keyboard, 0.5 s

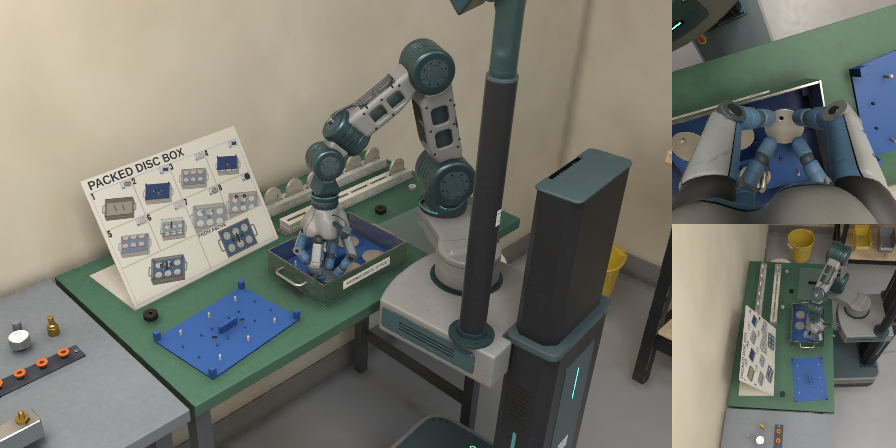R -20 973 1439, 0 99 -10, -96 3 29, 37, tips 0 -28 155, 28 0 155, 0 28 155, -28 0 156. Base. Camera 1022, 0 51 86, 100 0 0

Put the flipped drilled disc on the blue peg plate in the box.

> f12 x15
